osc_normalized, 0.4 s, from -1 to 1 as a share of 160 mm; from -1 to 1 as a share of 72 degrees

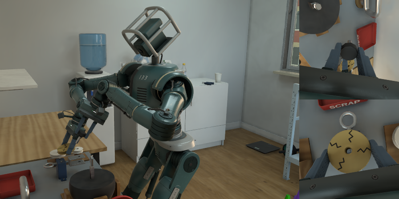R 472 -22 137, 46 3 -89, 7 -100 1, 79. L 440 170 267, 48 -16 -87, 78 -37 50, 32. Base. Camera 707 1333 679, -43 -88 -23, -90 44 1

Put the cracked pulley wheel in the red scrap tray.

[0.586, 0.023, -0.001, 0.000, -0.003, 0.033, -0.18, 0.000, 0.000, 0.000, 0.000, 0.000, 0.000, 0.63, 0.000, 0.000, 0.000]
